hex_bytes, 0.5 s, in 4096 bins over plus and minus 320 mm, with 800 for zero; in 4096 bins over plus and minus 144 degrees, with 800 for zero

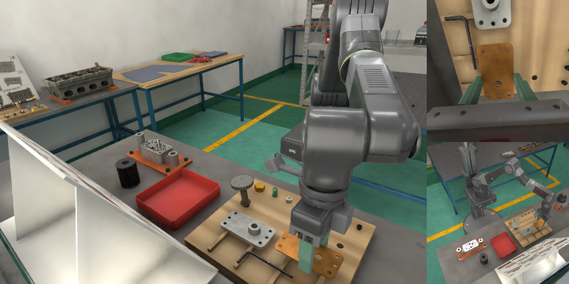R 145 400 334, 0 100 0, 65 0 76, 57. Base. Camera 465, -3 46 89, 100 7 0

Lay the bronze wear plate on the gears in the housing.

A558566748BC7DF8048EB800800800
